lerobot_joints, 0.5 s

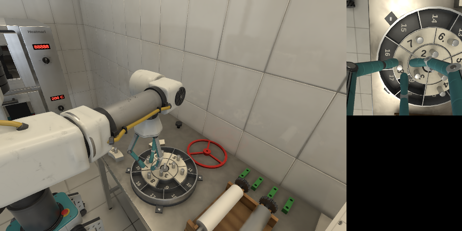R joints 88 106 -88 112 -90 88 -138, 302 -520 89, 0 -1 -100, 80 -60 1, 23, tips 0 -19 199, 15 9 199, -15 9 200. Torso joints 372. Base. Camera 6 -819 543, 70 50 -51, 61 -79 7
{"j1.pos": 87.8, "j2.pos": 106.2, "j3.pos": -88.2, "j4.pos": 111.9, "j5.pos": -90.5, "j6.pos": 87.8, "j7.pos": -137.5, "grip.pos": 13, "thumb_x.pos": 0.0, "thumb_y.pos": -18.8, "thumb_z.pos": 199.3, "index_x.pos": 14.8, "index_y.pos": 8.7, "index_z.pos": 199.3, "middle_x.pos": -15.5, "middle_y.pos": 8.7, "middle_z.pos": 199.9, "t1.pos": 372.3, "forward.pos": 0.0, "left.pos": 0.0, "turn_left.pos": 0.0}

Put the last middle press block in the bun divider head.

{"j1.pos": 86.4, "j2.pos": 86.6, "j3.pos": -85.3, "j4.pos": 111.1, "j5.pos": -91.1, "j6.pos": 90.1, "j7.pos": -118.8, "grip.pos": 18, "thumb_x.pos": 0.0, "thumb_y.pos": -21.3, "thumb_z.pos": 199.3, "index_x.pos": 19.0, "index_y.pos": 11.1, "index_z.pos": 199.3, "middle_x.pos": -18.8, "middle_y.pos": 10.8, "middle_z.pos": 199.9, "t1.pos": 372.2, "forward.pos": -0.1, "left.pos": 0.1, "turn_left.pos": 0.0}
